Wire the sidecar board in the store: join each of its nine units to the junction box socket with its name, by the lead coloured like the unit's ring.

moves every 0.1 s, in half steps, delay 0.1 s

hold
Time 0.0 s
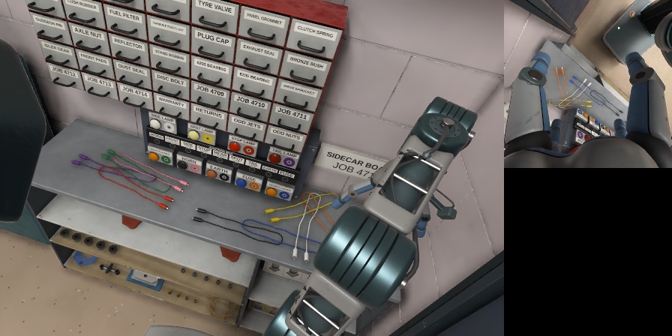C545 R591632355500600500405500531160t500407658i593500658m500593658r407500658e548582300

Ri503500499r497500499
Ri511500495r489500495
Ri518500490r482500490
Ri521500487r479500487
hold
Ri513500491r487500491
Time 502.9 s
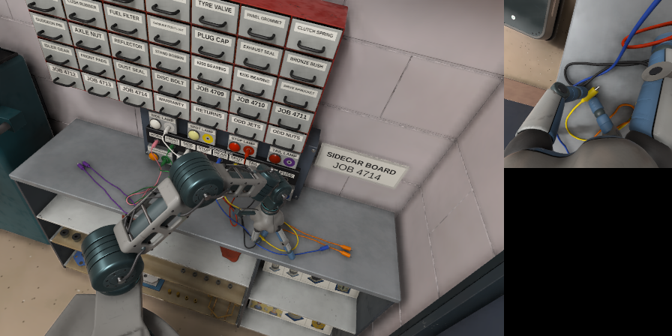C545 R543731401501600501563499578009t500487657i623500639m500514658r377500639e489630367

Ri493500506r507500506
R500508498i493500505r507500505
Ri493500505r507500505
Ri493500505r507500505
Ri493500505r507500505
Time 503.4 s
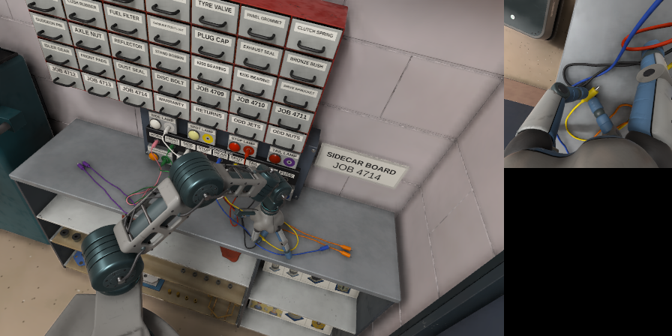C545 R543731401501600501563499578007t500488657i613500647m500513657r387500647e489630367

Ri493500505r507500505
Ri493500504r507500504
Rr503500502
hold
Ri495500502r502500501
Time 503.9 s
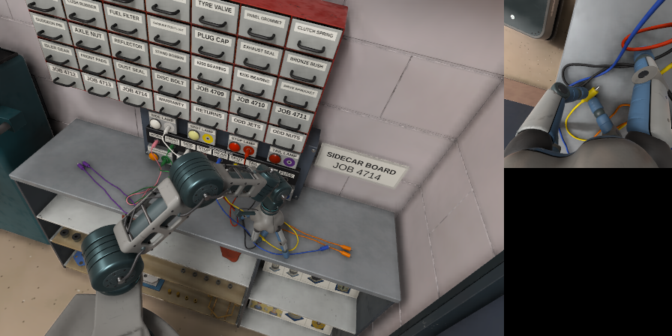C545 R543731401501600501563499578007t500488657i604500653m500513657r395500653e489630367

R500502498i495500503r501500500
R500488498i494500503
R510478491r501500501
R530476480r504500502
R552480467500502500500
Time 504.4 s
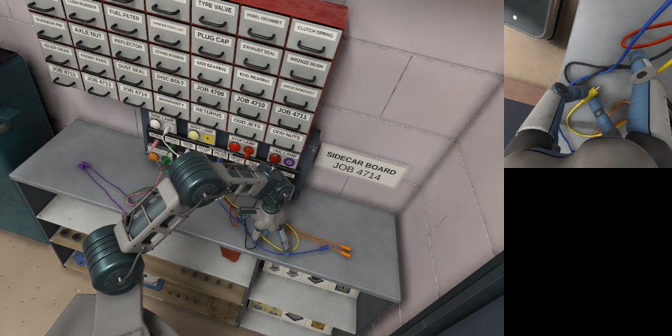C545 R544728400500600500563499578007t500488657i598500656m500513657r396500653e489629367

R573484455500508500500r499500499
R585484452500522500500r500500499
R589482460500542500500r501500500
R584480471500558500500
R581480476500570500500r504500502
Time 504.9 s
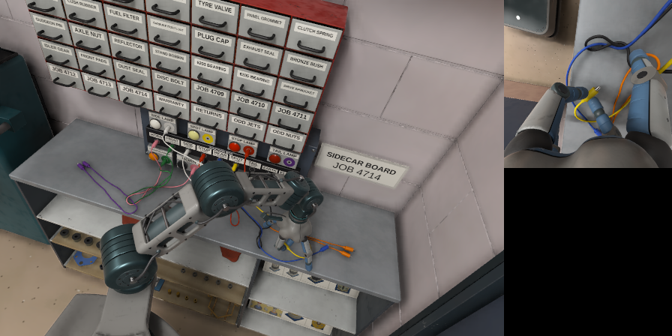C545 R564723390500600500579500562007t500488657i599500655m500513657r400500654e501631363

R577484477500574500500
R571492478502574500500e553534491
R567502477502576500500i492500504
R568514473500580500500i493500505
R572520468498584499500i493500505
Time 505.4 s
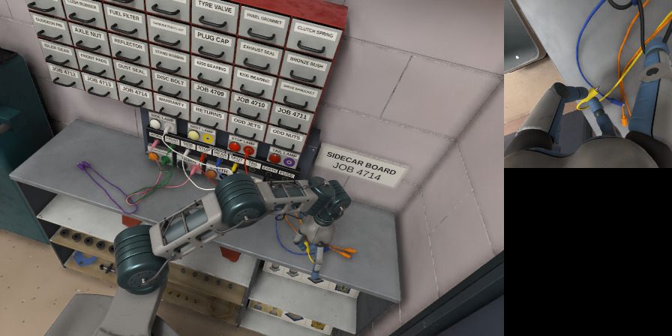C545 R580720388499600501600501506007t500488657i621500641m500513657r403500656e514638361

R578522458498588499500i493500506
R549518482500568502500i493500505
R526510498500550500500i493500505
R516516500500534500500i493500505
R507524496500518500500i493500504
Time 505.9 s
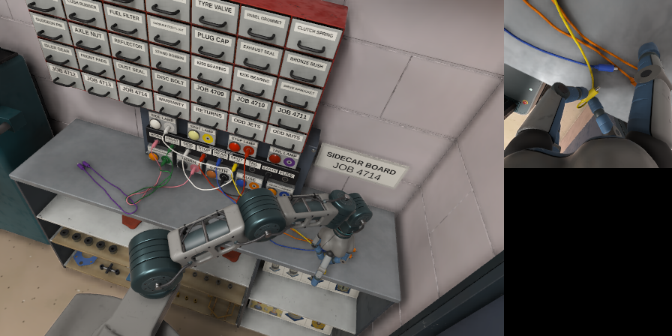C545 R595725381500600501586500448007t500488657i609500650m500513657r403500656e527645358

R499528496500508498500
R498526492i495500503
R498518492i495500503
R501508494
R501502496
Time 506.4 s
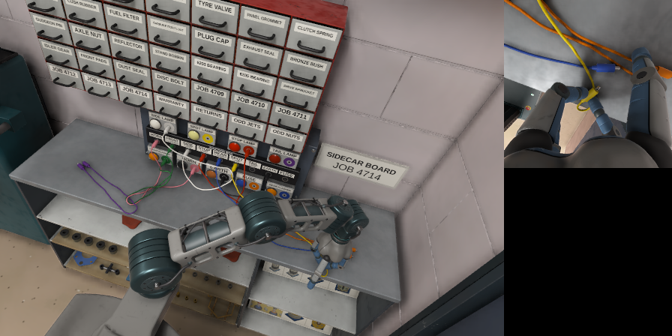C545 R595731380501600501583500444006t500488657i601500654m500513657r403500656e528647358

hold
hold
R499502496514500490500
R499502494530500480500t500509495i500500499m500485492
R494502493537500474500t500508496m500488494
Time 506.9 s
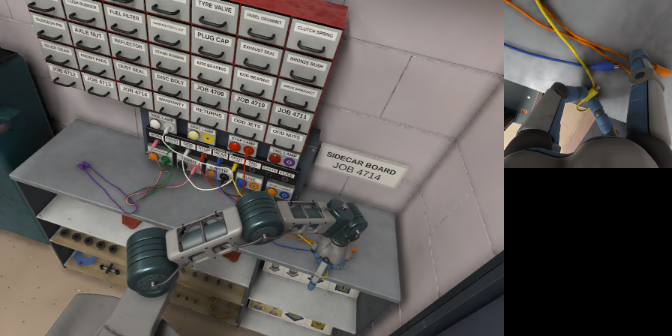C545 R595731380506600507583499444006t500487657i600500655m500513657r403500656e526646357

R495502495539500474500t500506497m500490495e457484451
R495502495539500474500t500506498i498500501m500492496r499500500
R497502495537500474500t500505498i500500501m500492496r498500499
R497502495537500476500t500505498i502500499m500493497r496500498
R495504495539498476500i505500497r494500497
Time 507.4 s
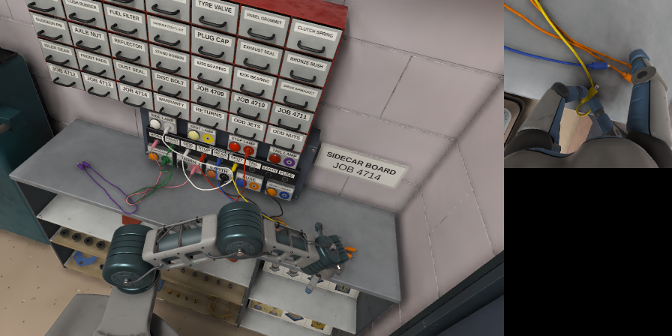C545 R594731379530585543583500443007t500487657i599500655m500513657r401500655e514641342

R497506495539498474500t500504498i506500496m500494497r493500496
R497508497537500474500i506500497r494500496
R497510497537500474500i505500497r495500497
R497514497537500474500i504500498m500495498r496500498
R497516497537500474500i503500498r496500498
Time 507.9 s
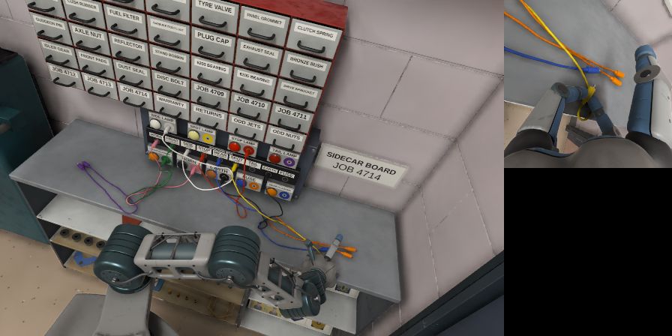C545 R594731379547557568583500444007t500487657i607500651m500513657r393500651e514649330

R497516497537500474500t500503499i503500498
R500518498537498476500
R500520498535498477500i502500499r498500499
R498516499521500485500e507572480
R498512500
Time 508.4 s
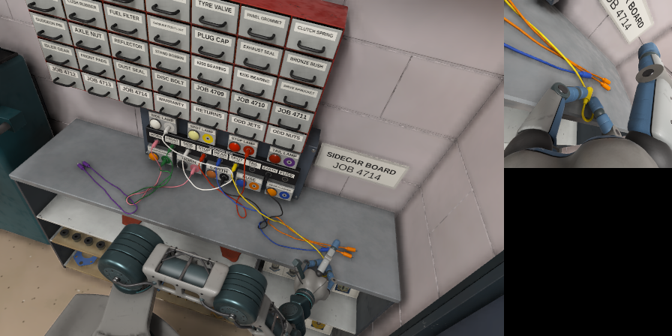C545 R594733378555525580583500444008t500486658i610500649m500514658r390500649e519666321

hold
R500510502500498502500r498500499
hold
hold
Rt500507497i501500499m500490495r496500497
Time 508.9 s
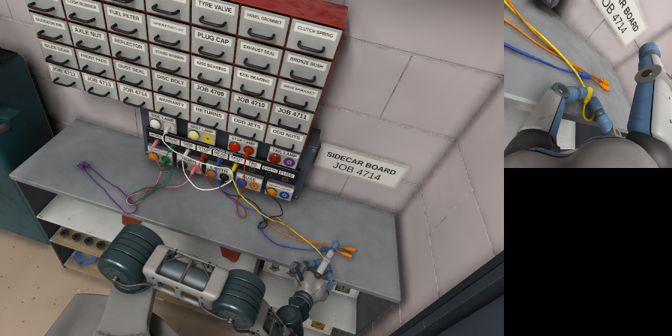C545 R594733378555522581583500444008t500486658i611500649m500514658r387500648e519670320

Rt500516491m500475485r496500497
Rt500526482i498500501m500462470r498500498
Rt500531477i493500504m500455461r502500501
Rr504500503
Ri493500504r507500505
Rt500528481i494500504r507500504
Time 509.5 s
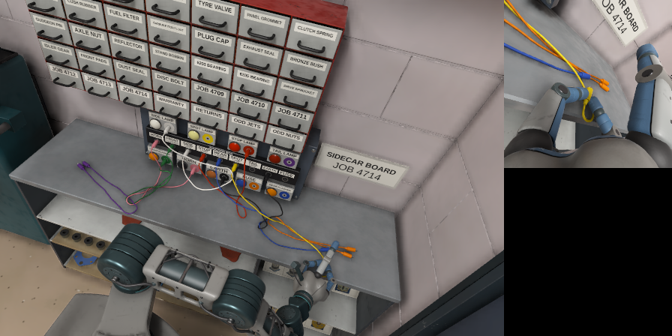C545 R594732378555522581583500444005t500489656i606500651m500513657r387500647e519670320

Ri493500503
Ri483500507
Ri480500508
Ri480500507
Ri480500505
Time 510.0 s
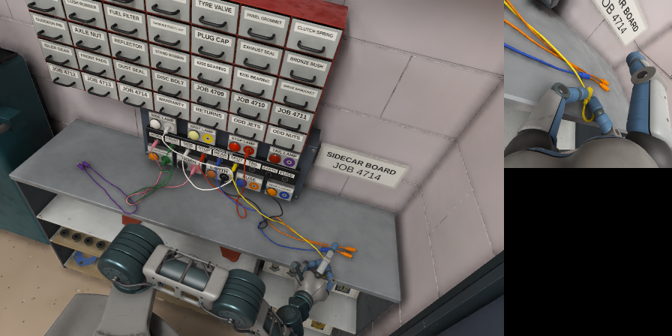C545 R594732378555522581583500444005t500488657i591500658m500513657r393500651e519670320

Ri479500504
Ri479500503
Ri479500502
Ri479500500
hold
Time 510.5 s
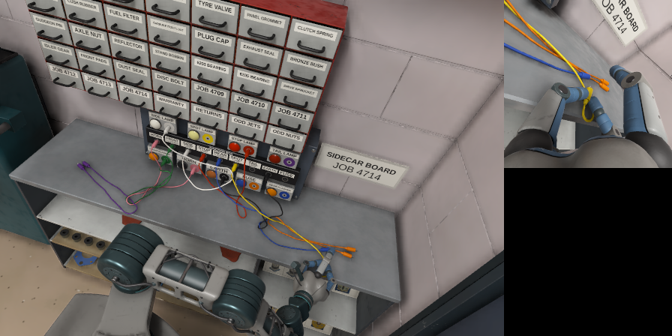C545 R594732378555522581583500444005t500488657i561500665m500513657r393500651e519670320

hold
R497498497
R496482493497500503500
R497462486495500503500
R495446481493500504500
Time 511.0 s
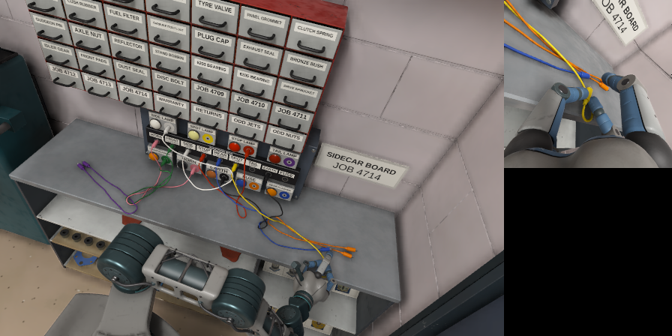C545 R594731377555524580583500444005t500488657i546500664m500512657r393500651e518668320

R492426477490502509500
R492404477486504512500
R495390495482504513500
R495388520481502513500e438398542
R475416558482502513500e431418556
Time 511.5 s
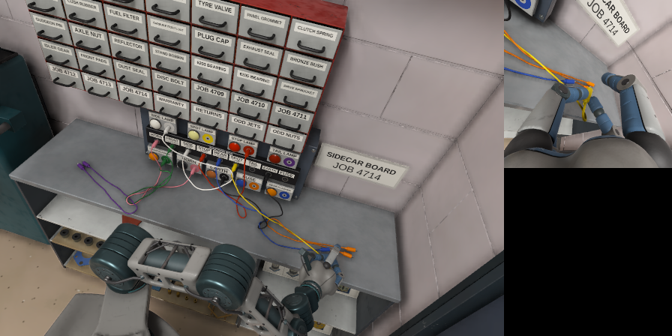C545 R592710372555536576581500441005t500488657i546500664m500512657r393500651e509643322

R457450583484504512500
R451476586488504509500
R458488570489502507500
R470496546
R483500531497500503500
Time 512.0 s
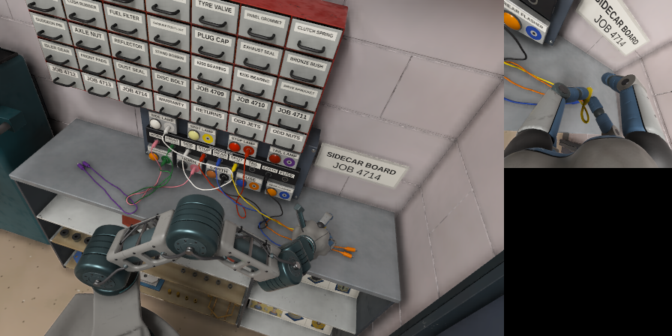C545 R581697391552551568580500440005t500488657i546500664m500512657r393500651e491626337

R493500514
R497500505498500500500
hold
R500500500
Ri500500498r507500504
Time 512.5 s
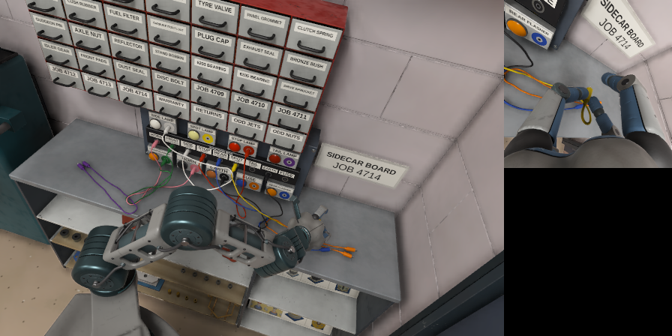C545 R580697394552553567579500439005t500488657i546500664m500512657r393500651e490626338

Ri480500496r509500504
Rr519500509
Ri480500495r520500508
Ri486500496r520500507
Rr520500506
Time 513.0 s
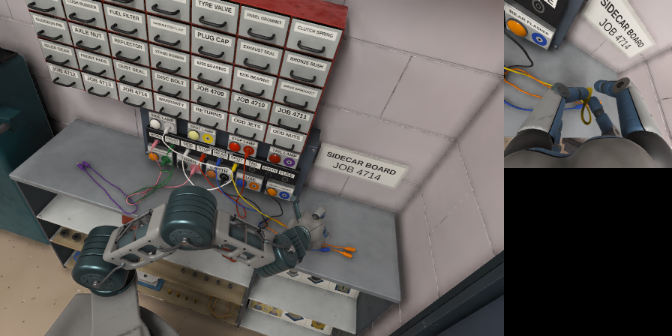C545 R580697394552553567579500439005t500488657i527500660m500512657r412500659e490626338

Rr521500504
Rr521500503
Rr521500502
Rr521500501
hold
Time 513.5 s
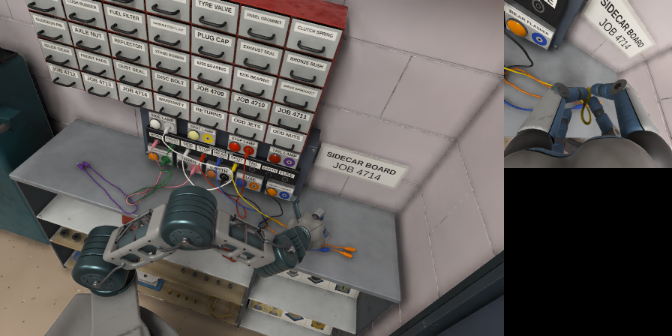C545 R580697394552553567579500439005t500488657i520500658m500512657r441500665e490626338

hold
R485498506499498494500
R468494512497494488500
R445490518495492481500
R430488524494490475500
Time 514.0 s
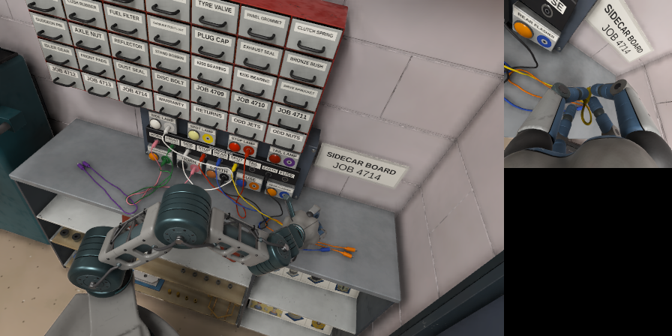C545 R573696396554550568581492442005t500488657i520500658m500512657r453500665e484624338

R405484534491486465500
R386482540490482459500
R377480545489480455500
R373480546489480453500e431472503
R373480546487480454500
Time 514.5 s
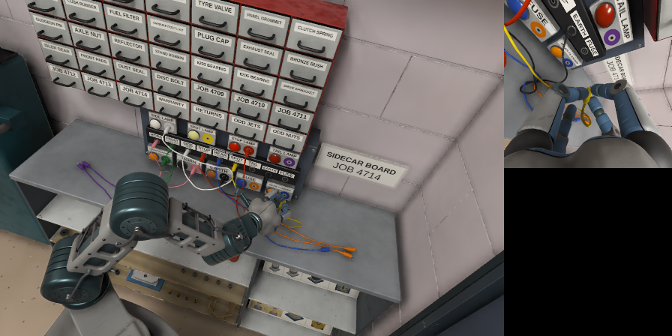C545 R547691406558536573580460456005t500488657i520500658m500512657r453500665e468619337

R374480548487480454500
R374478548489480453500
R377480551489482455500
R379482559488486458500e433490514
R383486562487488462500e423484523
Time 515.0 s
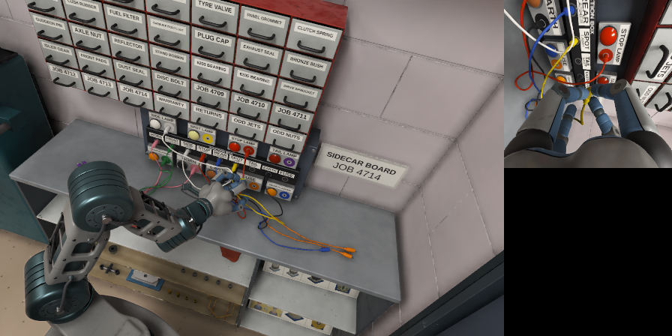C545 R510685420557519580559423477005t500488657i520500658m500512657r453500665e447614339

R401488557488492470500e430484532
R424490552490498478500
R434488549493500479500
R436486549495500481500e437530522
R440488550494502483500
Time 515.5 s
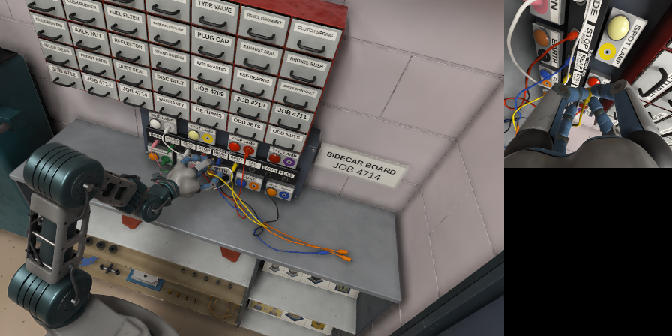C545 R487682434556512582540409486005t500488657i520500658m500512657r453500665e430615347

R459492549495502487500
R478498553498502490500
R498500550
R508500548500502498500
R512500538
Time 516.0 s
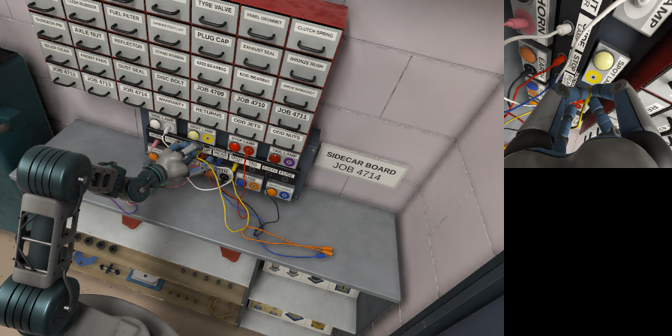C545 R481680446558510581532406488005t500488657i520500658m500512657r453500665e425620353

R509500529
R506500515
hold
hold
hold
R503500505
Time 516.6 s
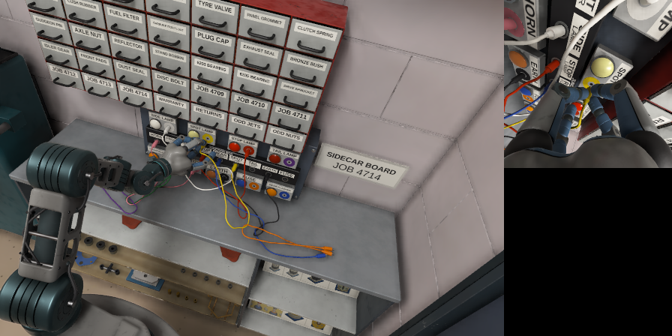C545 R483680452558510581532406488005t500488657i520500658m500512657r453500665e426622357

R505500513498500500500
R506500515
R503500514
R503500512
R503500512
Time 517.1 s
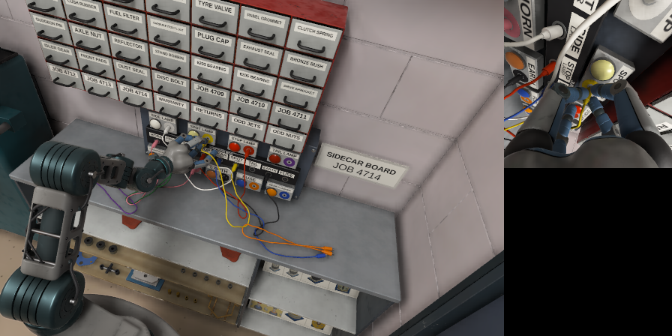C545 R484680454558511581532406489005t500488657i520500658m500512657r453500665e427622359

hold
hold
hold
Ri485500494r512500497
Ri483500491r520500496
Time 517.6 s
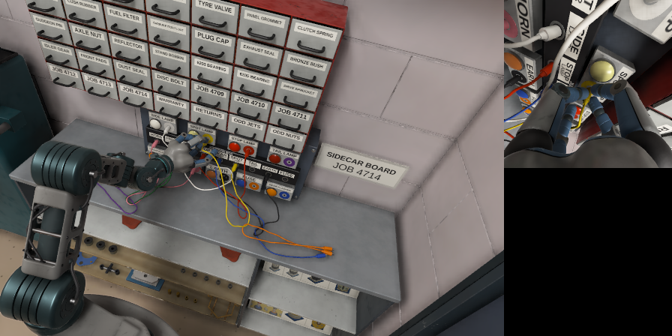C545 R484680455558511580532406489005t500488657i520500658m500512657r453500665e427622360

Ri483500491r520500496
Ri485500491r520500495
Rr519500493
Ri486500492r519500492
Ri485500491r518500491
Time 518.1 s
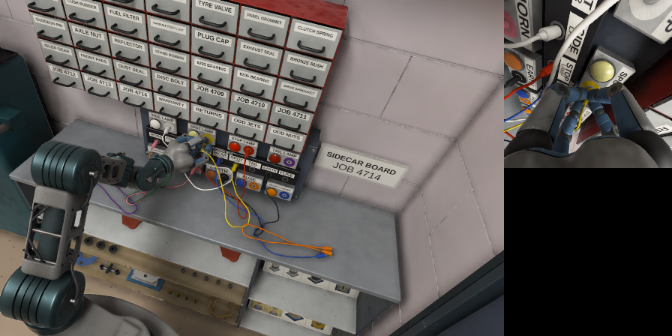C545 R484680455558511580532406489005t500489657i508500653m500512657r480500659e427622360

Ri484500490m500470480r518500491
hold
hold
R503500512
R504500517
R505500521m500479488
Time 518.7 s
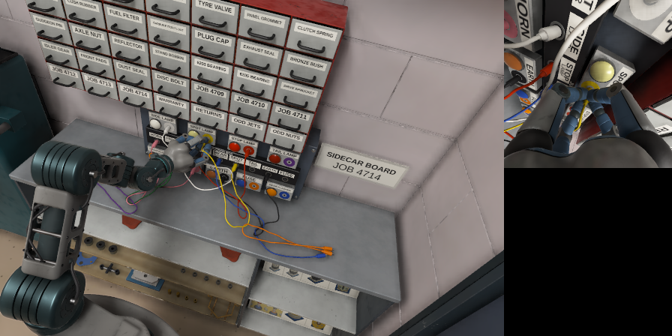C545 R484680455558511580532406489005t500489656i508500653m500513658r481500658e427622360

R507502519
R506500517m500479488
hold
hold
R504500509
R503500505
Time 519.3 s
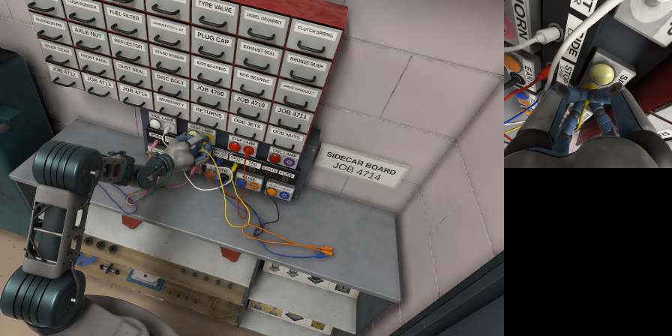C545 R484680457559511580532406489005t500490656i508500653m500514658r481500658e427623361

R502500500
R501498496
R501498496
hold
hold
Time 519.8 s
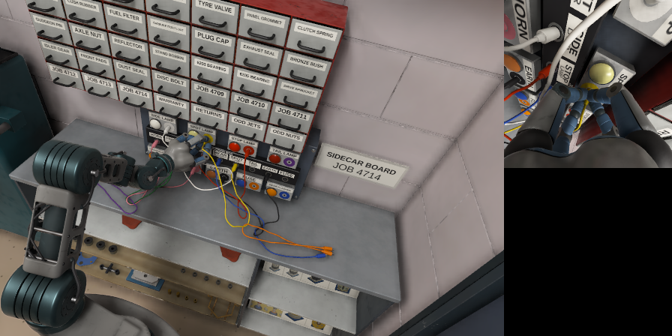C545 R484680456558511581532406489006t500490656i508500653m500514658r481500658e427622360

Rt500496497i508500500m500508500r496500500
Rt500489498r494500500
Rt500489498i508500500r493500500
R500500498t500485500i510500502m500508499
Rt500492503i508500503m500507500r500500499
Rt500496503i506500504m500504500r503500499
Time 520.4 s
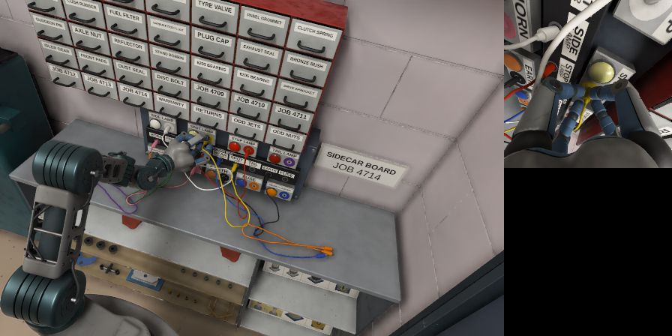C545 R484680456558511581532406489025t500478654i517500653m500522658r475500658e427622360

Rm500502500
Ri501500502
hold
hold
R496500484
R491500465
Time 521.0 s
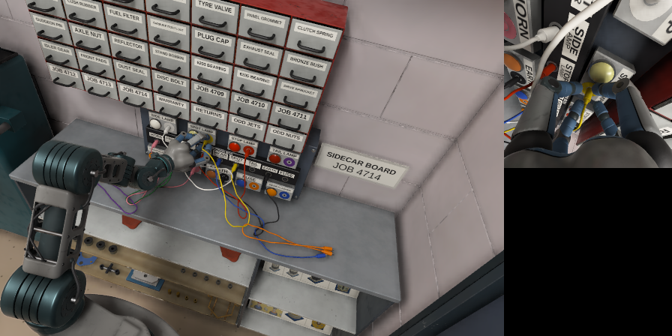C545 R484680456558511581532406489033t500474657i523500657m500526657r478500657e427622360

R484498442
R484500428499500504500
R499498422499504515500
R520498423501508529500
R546498427501512547500
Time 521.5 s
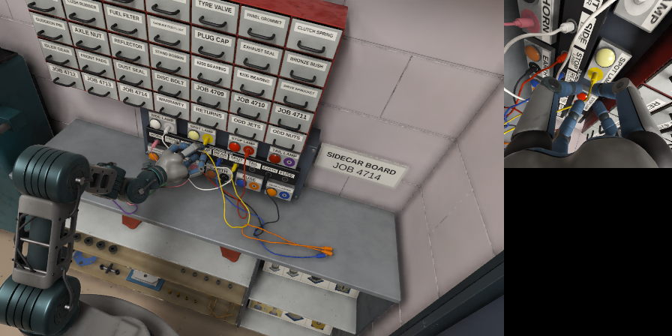C545 R481680440558514580537408489033t500474657i522500657m500526657r478500657e425617349

R565496430500516560500
R576500434499520564500
R583506436499526564500
R595516442498534560500
R607528449495542557500
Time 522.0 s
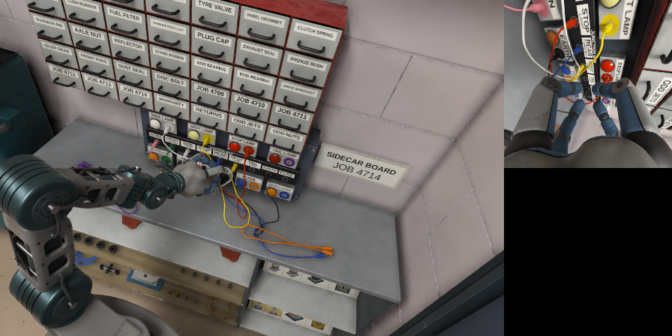C545 R499681422557543570575437478034t500474657i522500657m500526657r478500657e428608331

R615538455494546551500
R616542459493550545500
R618544459490552544500
R618544461490552544500
R620544460492550543500e609530560
